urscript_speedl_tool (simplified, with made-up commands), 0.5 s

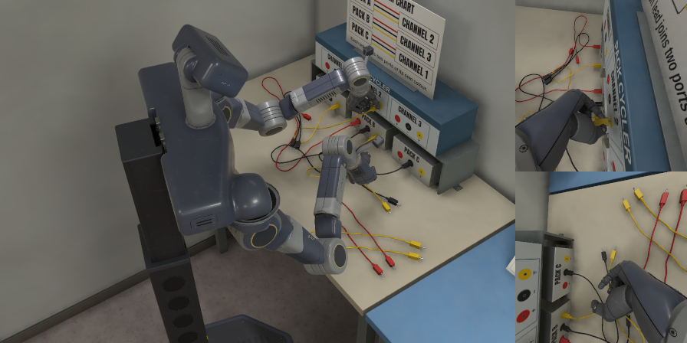R 258 1282 1366, 29 43 85, 35 78 -52, 13, tips 16 27 124, 15 67 125, 7 43 74, -10 40 66, -22 39 59. L 299 1234 1585, 70 71 9, 61 -52 -59, 0, tips 10 -38 123, 15 -60 125, 7 -45 63, -10 -43 56, -22 -42 51. Base. Camera 2266, -4 69 72, 100 6 0

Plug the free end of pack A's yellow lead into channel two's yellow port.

right: speedl(in_tool([0.000, 0.000, -0.001, 0.00, 0.00, 0.00]), a=5)
right: rq_move(220)
right: set_thumb([0.000, 0.000, 0.000])
right: set_index([0.000, 0.000, 0.000])
right: set_middle([0.000, 0.000, 0.000])
right: set_ring([0.000, 0.000, 0.000])
right: set_little([0.000, 0.000, 0.000])
left: speedl(in_tool([0.009, 0.005, 0.007, 0.03, 0.03, -0.04]), a=5)
left: rq_move(255)
left: set_thumb([0.004, 0.002, 0.000])
left: set_index([0.000, 0.000, 0.000])
left: set_middle([0.000, 0.000, 0.000])
left: set_ring([0.000, 0.000, 0.000])
left: set_little([0.000, 0.000, 0.000])
set_base([-0.001, 0.000, 0.001])
